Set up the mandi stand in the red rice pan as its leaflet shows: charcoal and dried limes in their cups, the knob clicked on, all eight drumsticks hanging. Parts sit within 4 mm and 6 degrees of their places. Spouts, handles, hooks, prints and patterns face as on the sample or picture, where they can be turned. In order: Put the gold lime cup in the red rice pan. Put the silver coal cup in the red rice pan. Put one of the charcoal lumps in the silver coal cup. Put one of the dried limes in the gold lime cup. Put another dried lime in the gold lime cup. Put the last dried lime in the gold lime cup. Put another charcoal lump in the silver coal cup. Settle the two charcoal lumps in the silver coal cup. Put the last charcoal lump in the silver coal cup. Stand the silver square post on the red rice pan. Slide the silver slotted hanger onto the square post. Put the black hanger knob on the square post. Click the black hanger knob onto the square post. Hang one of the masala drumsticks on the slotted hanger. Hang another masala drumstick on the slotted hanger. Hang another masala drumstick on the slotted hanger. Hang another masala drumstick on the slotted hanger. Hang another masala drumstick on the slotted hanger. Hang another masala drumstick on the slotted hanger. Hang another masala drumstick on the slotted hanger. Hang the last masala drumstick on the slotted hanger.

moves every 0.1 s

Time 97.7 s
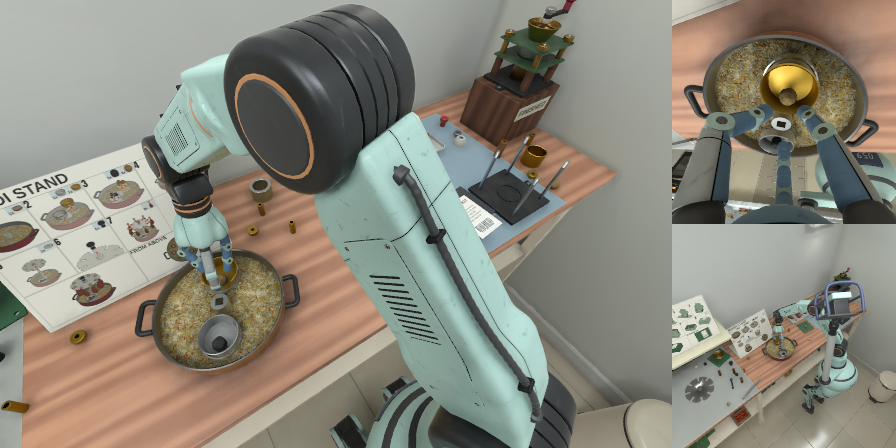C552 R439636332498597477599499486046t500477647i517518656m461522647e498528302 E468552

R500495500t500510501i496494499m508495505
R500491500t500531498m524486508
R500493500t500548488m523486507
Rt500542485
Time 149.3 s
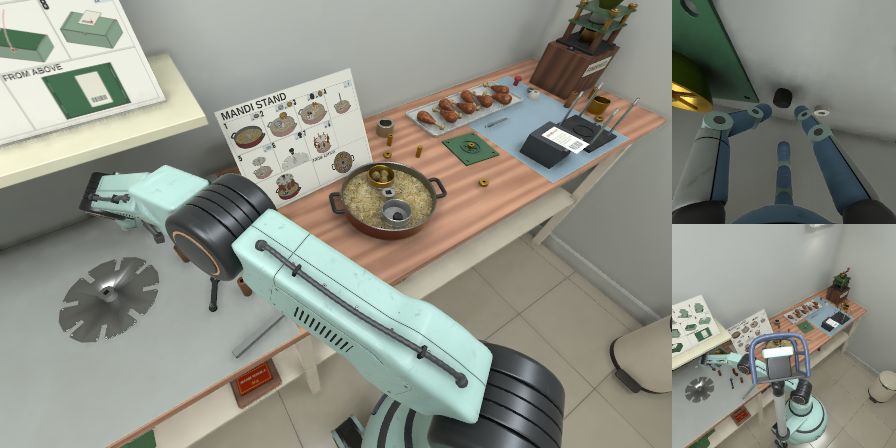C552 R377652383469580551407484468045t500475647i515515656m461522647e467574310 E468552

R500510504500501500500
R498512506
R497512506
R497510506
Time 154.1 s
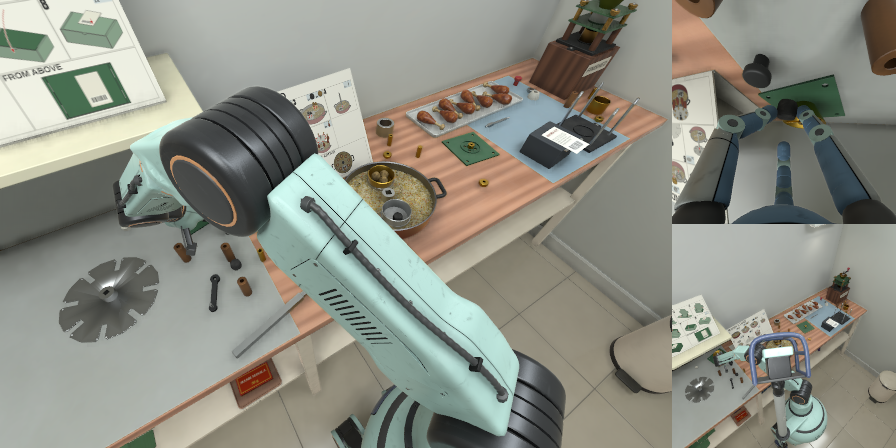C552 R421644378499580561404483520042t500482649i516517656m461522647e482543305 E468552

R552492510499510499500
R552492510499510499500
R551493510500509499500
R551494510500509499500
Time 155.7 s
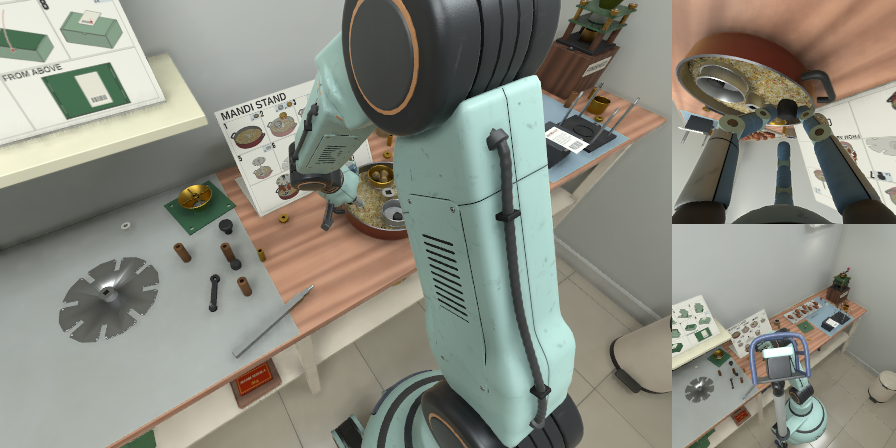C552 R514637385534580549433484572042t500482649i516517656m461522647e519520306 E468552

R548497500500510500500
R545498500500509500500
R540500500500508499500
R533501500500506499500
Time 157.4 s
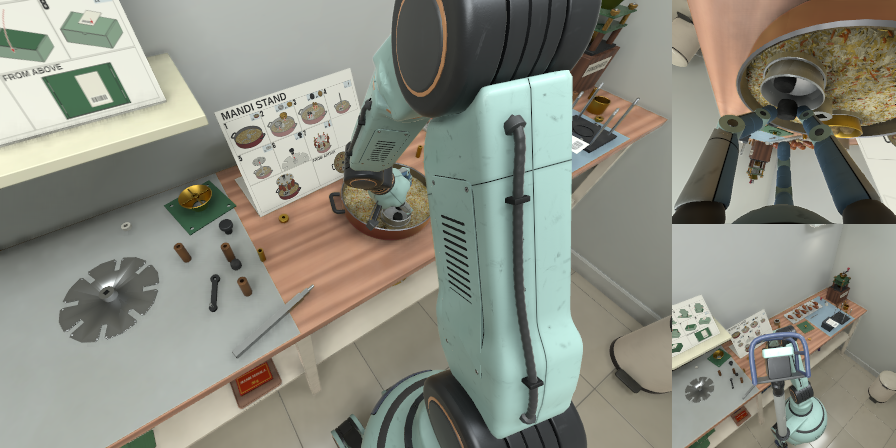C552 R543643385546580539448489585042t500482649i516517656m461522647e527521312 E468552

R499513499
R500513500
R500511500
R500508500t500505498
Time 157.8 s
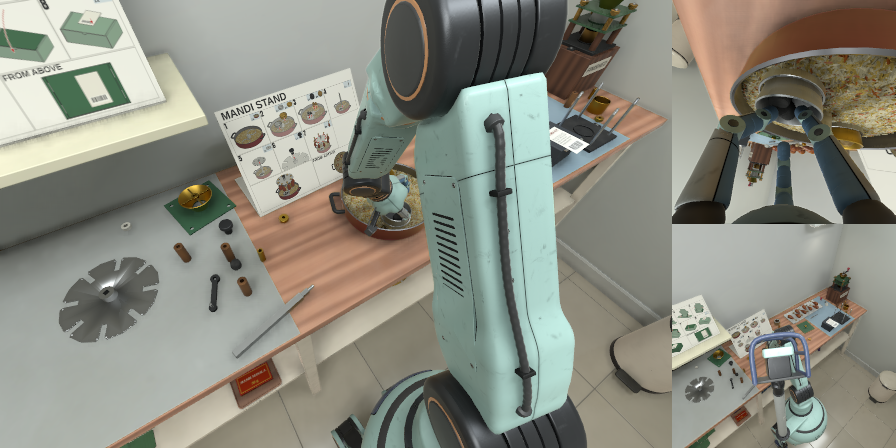C552 R543648384546580538448489585040t500484649i515515656m461522647e525524316 E468552

R500504500t500505498
R500501500t500505498
Rt500503499
Rt500502499
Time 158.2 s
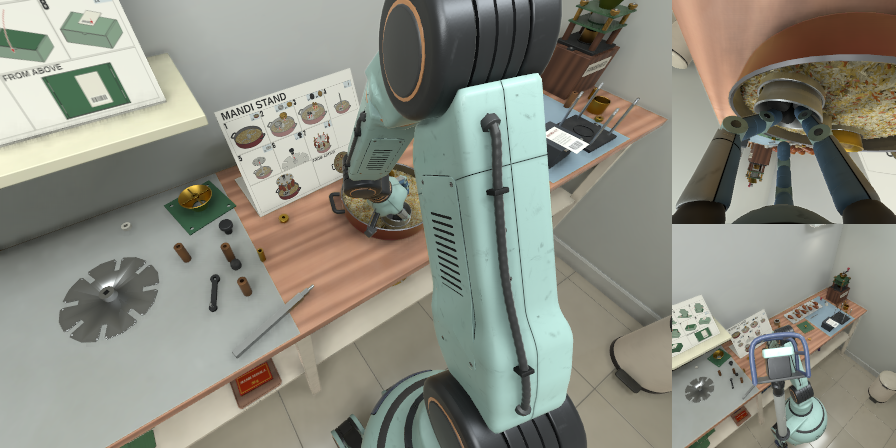C552 R543649385546580538448489585036t500489647i515515656m461522647e525524317 E468552

hold
Rt500501500
Rt500497500
hold
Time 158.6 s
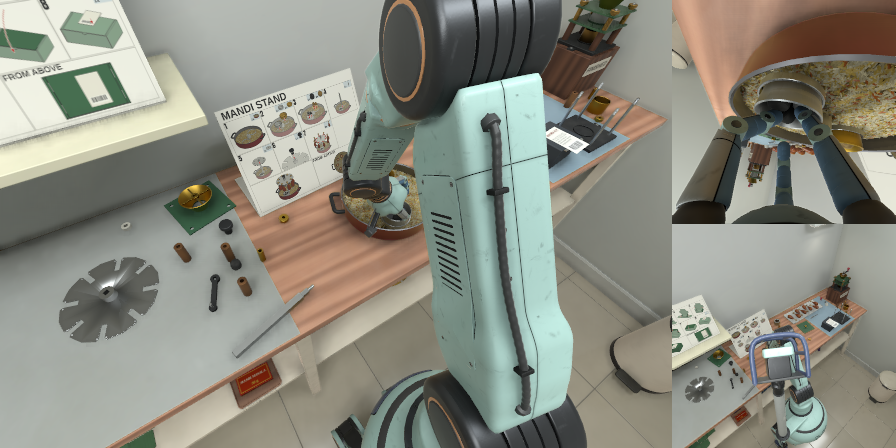C552 R543649384546580538448489585036t500489646i515515656m461522647e525524317 E468552

hold
Rt500497500
hold
Rt500497500
Rt500497500
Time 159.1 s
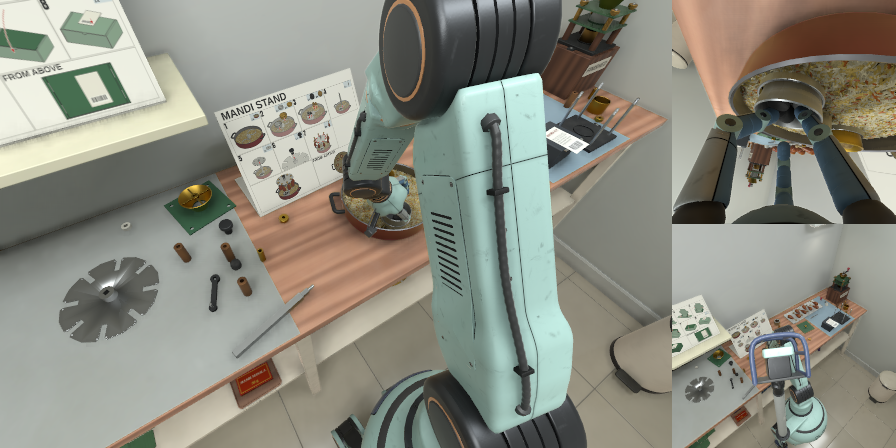C552 R543649384546580538448489585039t500484646i515515656m461522647e525524317 E468552

hold
Rt500497500
Rt500497500
hold
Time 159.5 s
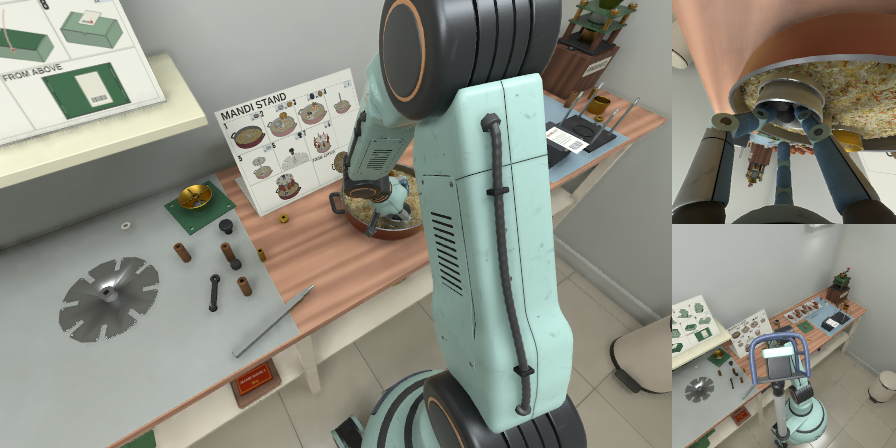C552 R543649384546580538448489585041t500481646i515515656m461522647e525524317 E468552

Rt500497500
Rt500497500
hold
hold
R499498500
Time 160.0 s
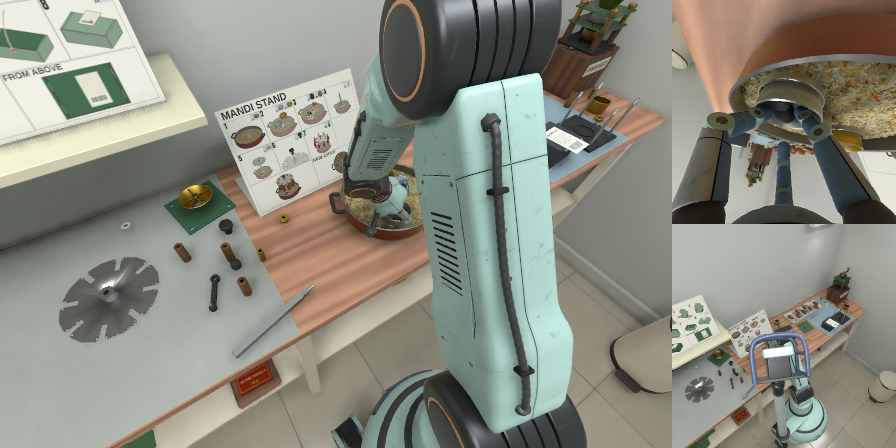C552 R543648384546580538448489585043t500478646i515515656m461522647e525524317 E468552

R499496501
R499492501
R500489500
R500484500
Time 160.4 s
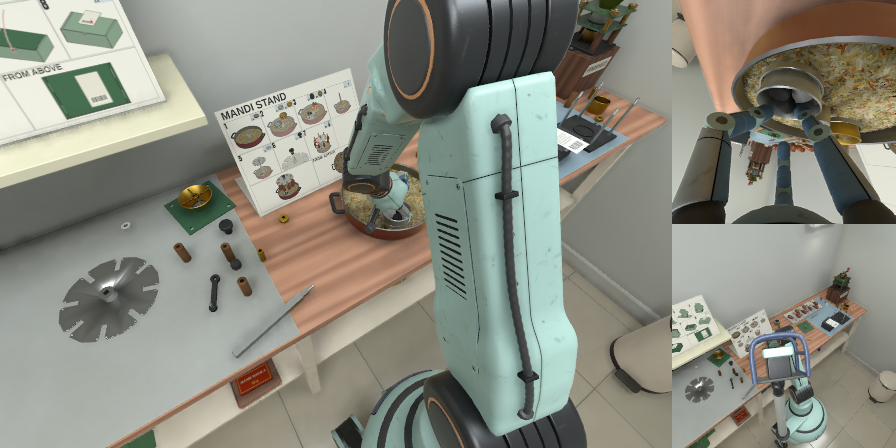C552 R543644385546580538448489585043t500478646i515515656m461522647e525523314 E468552

R500481500
R500487500
hold
hold
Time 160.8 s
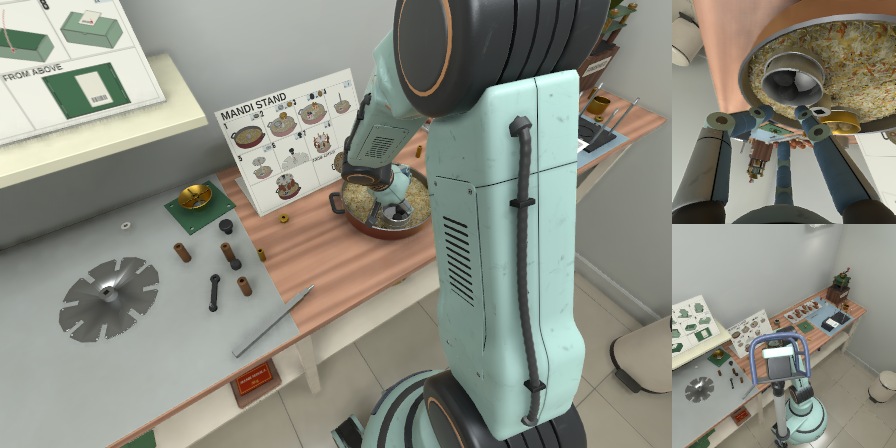C552 R542640385546580538448489585043t500478646i515515656m461522647e527520311 E468552

hold
hold
R500496500501502500500
R500492500501505500500
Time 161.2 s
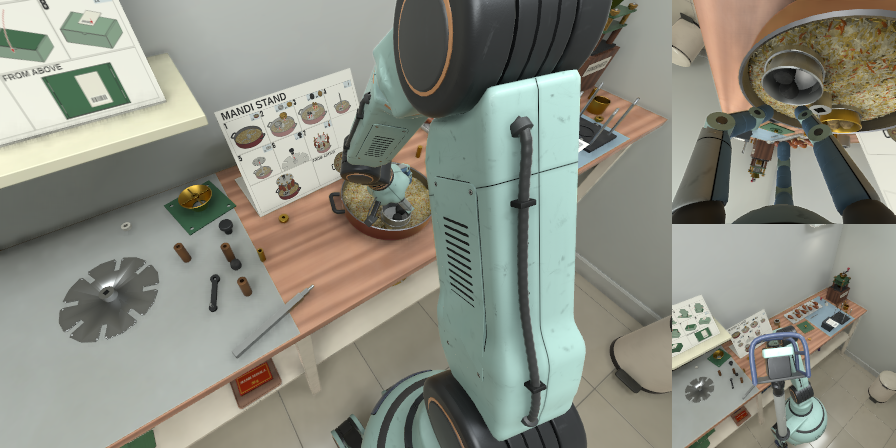C552 R543639385547580538450489586043t500478646i515515656m461522647e527520310 E468552

R500492500501509501500
R500494500501513502500
R500496499501516503500
R500498499502517503500
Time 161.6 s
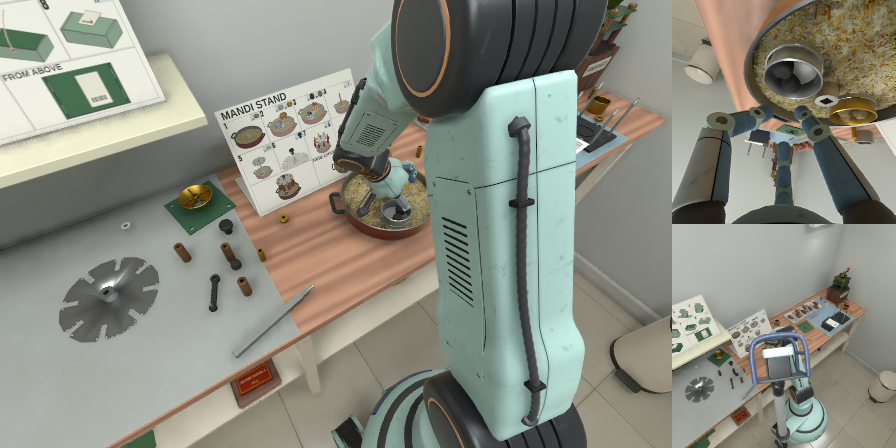C552 R543636384551581529469485594043t500478646i515515656m461522647e526520311 E468552

R500499500502518503500
R500500500502518503500
R500500499502518503500
R501500499502518502500
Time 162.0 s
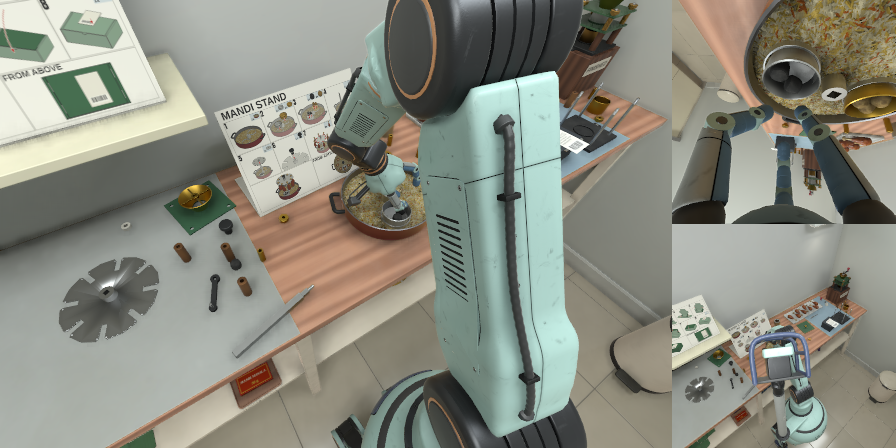C552 R543636383554583517497482598043t500478646i515515656m461522647e525522314 E468552

R501500499502518502500
R500500499502518503500
R500500499502518503500
R500500499502518503500
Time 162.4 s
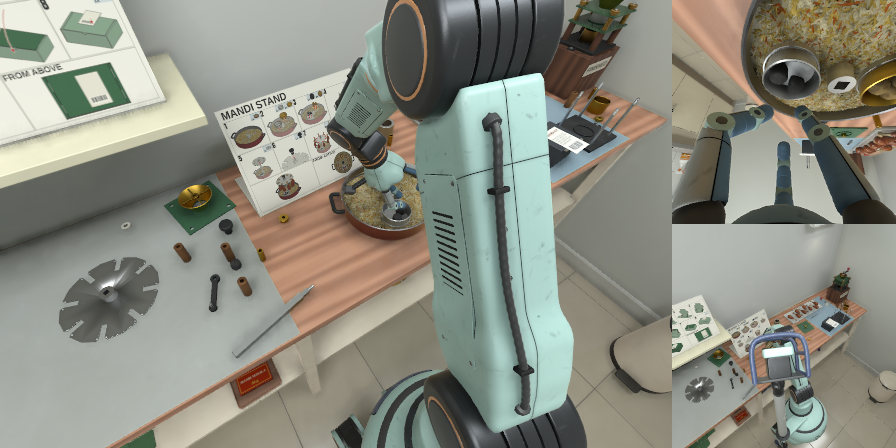C552 R543636382553585505525479595043t500478646i515515656m461522647e525524317 E468552

R500500499502518503500
R501500499502518503500
R501500499501517503500
R500500499501518503500
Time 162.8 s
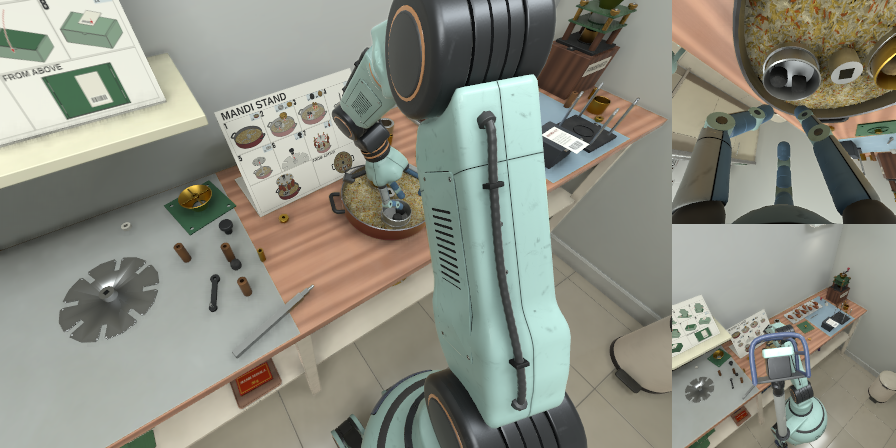C552 R543636382549587493550478584043t500478646i515515656m461522647e526526320 E468552

R500500499502518503500
R501501499502518503500
R501501499502518503500
R501501499502518503500
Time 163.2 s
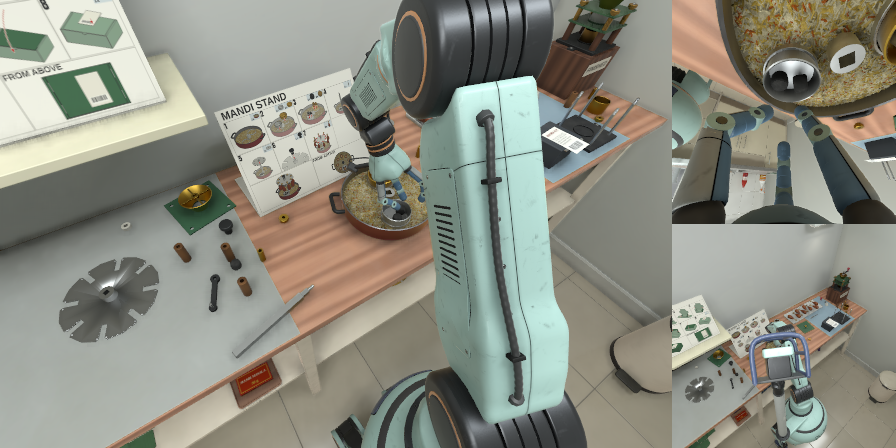C552 R543637381541590484572479566043t500478646i515515656m461522647e528528322 E468552

R501500499502518503500
R501501499502518503500
R501501499502517503500
R501501499501517503500
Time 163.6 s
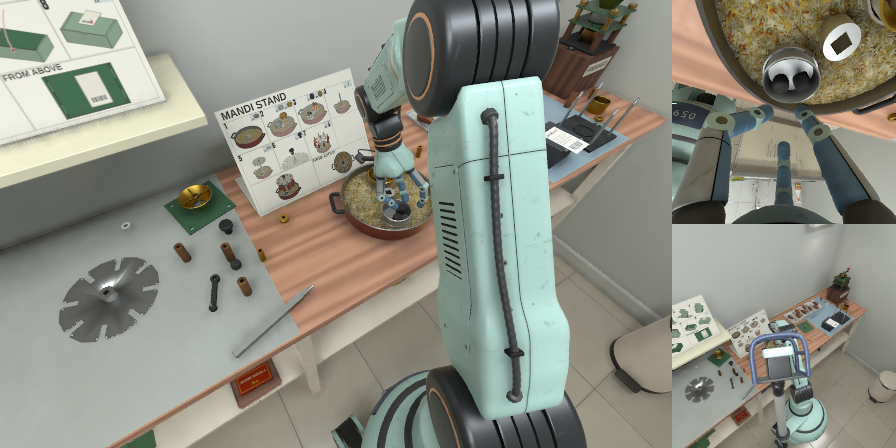C552 R543637380531592476588481543043t500478646i515515656m461522647e531529324 E468552

R501501499501518503500
R501501499502518503500
R501501499502518503500
R501501499502518503500
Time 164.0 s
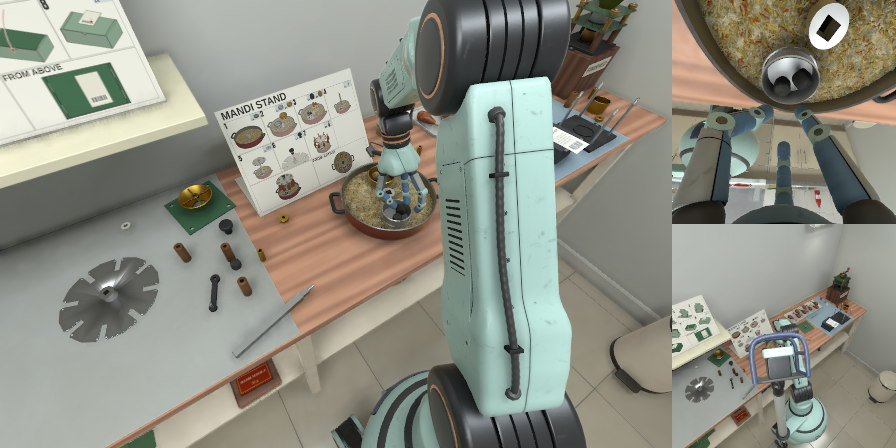C552 R543638379519594472598485516043t500478646i515515656m461522647e534530326 E468552

R501502499501517503500
R501502499501515502500
R500502500501513502500
R500502500501511502500
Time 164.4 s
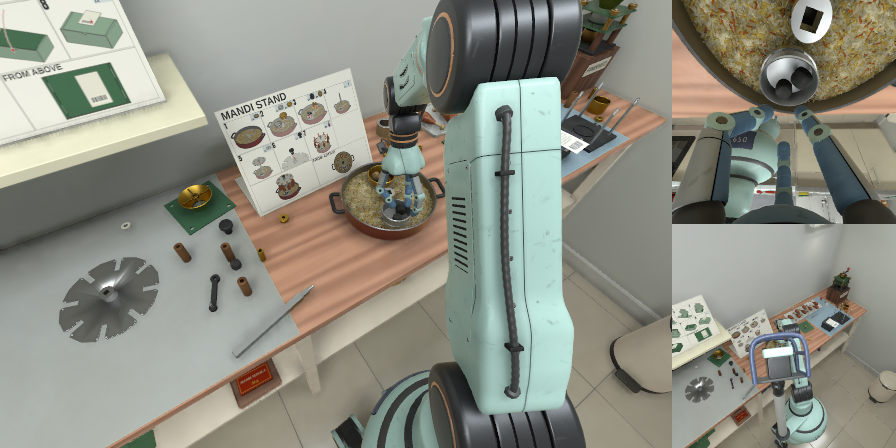C552 R543639379510595470599488494043t500478646i515515656m461522647e537530326 E468552

R501503499501509502500
R501503499501508501500
R500503500501505501500
R500503500500503501500
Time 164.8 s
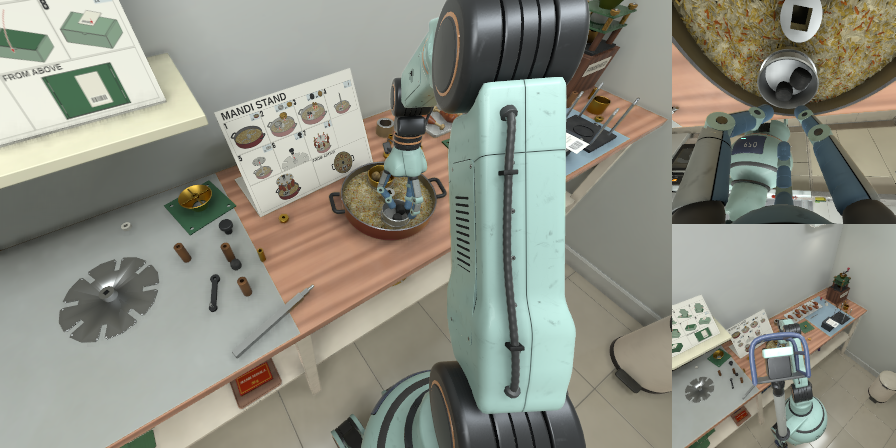C552 R543640379505595471598490484043t500478646i515515656m461522647e538530326 E468552

R500502500500502500500
R500501500
hold
hold
hold
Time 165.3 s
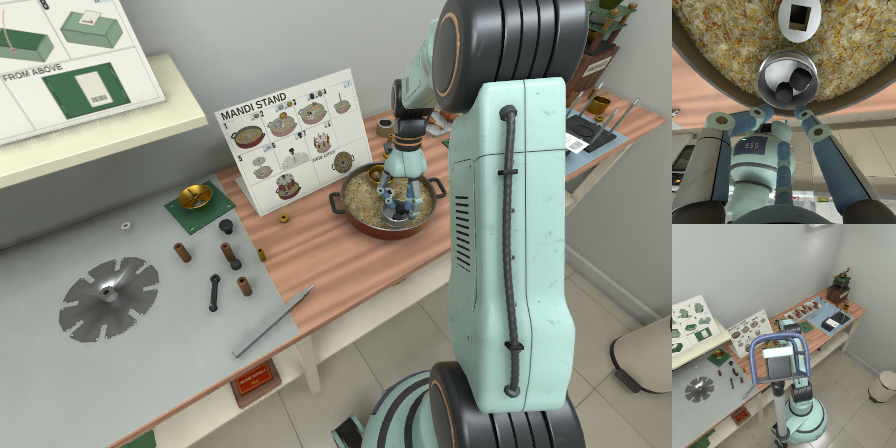C552 R543640379505595471598490482043t500478646i515515656m461522647e538530327 E468552

R499502501500502500500
R499503501500505500500
R499504501500505500500
R499505501500503500500
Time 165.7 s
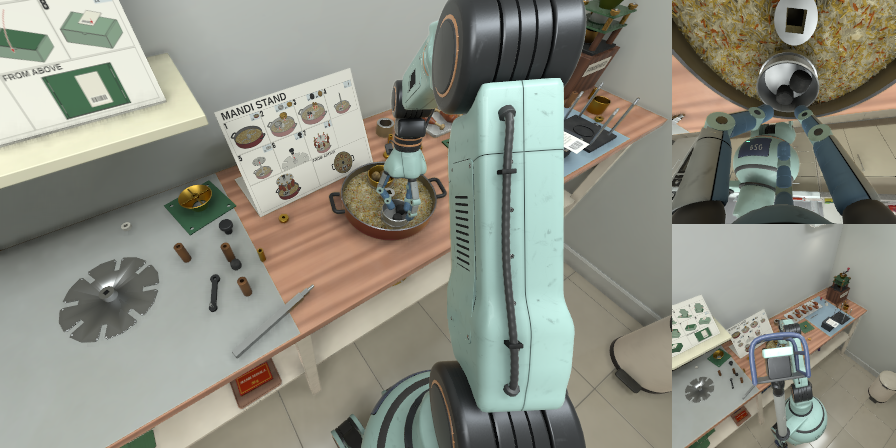C552 R543642379503595470597490477043t500478646i515515656m461522647e539531327 E468552

R499507501
R500508500
R500508500
R500508500
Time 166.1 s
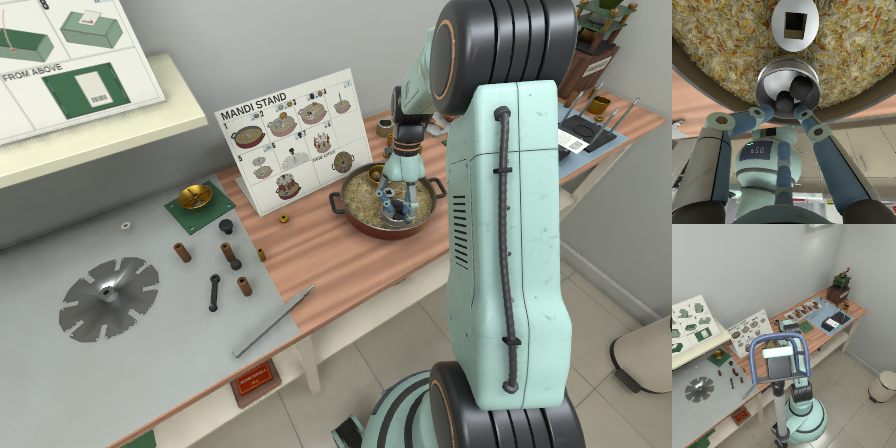C552 R542645379503595470597490476043t500478646i515515656m461522647e539533329 E468552

R500508500
R500508500
R500508500
R500508500
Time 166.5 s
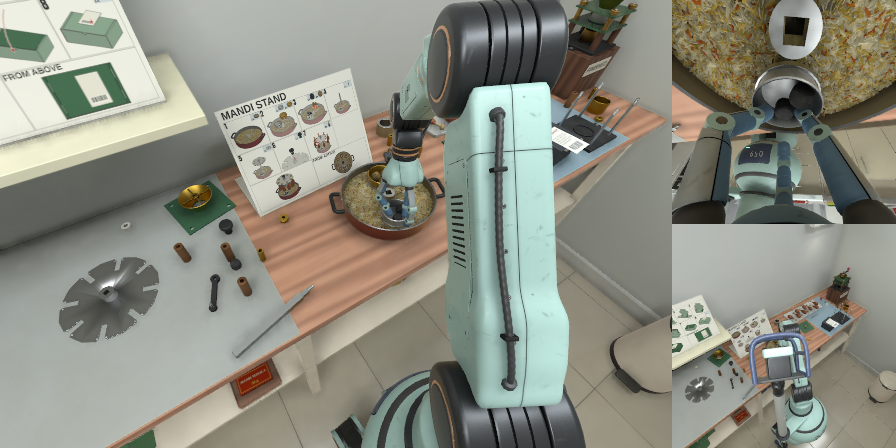C552 R542648379503595470597490476043t500478646i515515656m461522647e538534331 E468552

R500508500
R500506500
R500505499
hold
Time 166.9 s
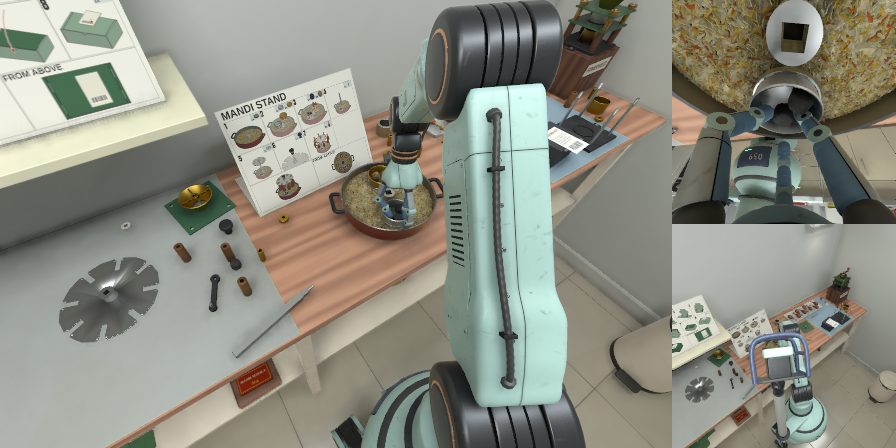C552 R542650380503596471597490476042t500478646i512516656m461522647e538535331 E468552

hold
R500501498
R500498499
hold
hold
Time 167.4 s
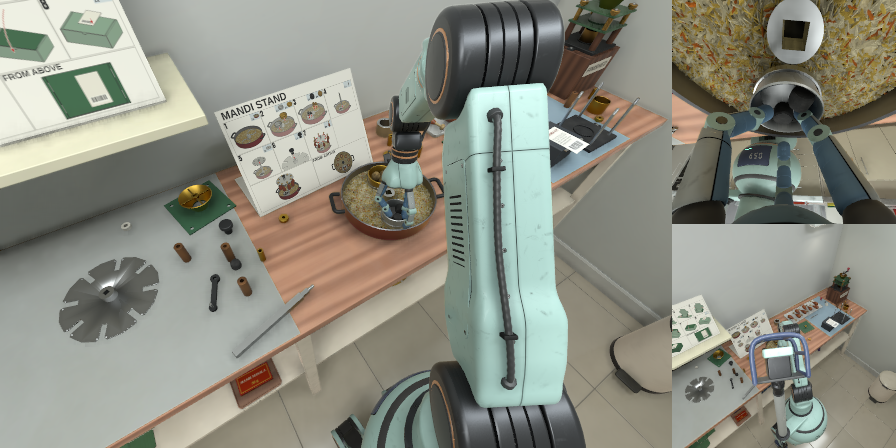C552 R542650380503596471597490476043t500478646i514515656m461522647e538535331 E468552

hold
Rt500505500
hold
hold
